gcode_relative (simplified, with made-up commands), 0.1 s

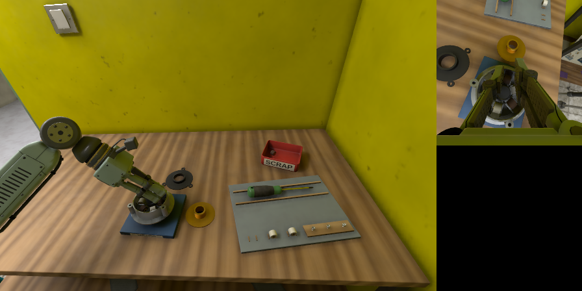R 653 136 103, 21 -62 -75, -85 -49 17, 17. Base. Camera 359 -165 511, 75 30 -58, 33 -94 -6

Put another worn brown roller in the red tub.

G91 G1 X0.0 Y0.0 Z-2.6
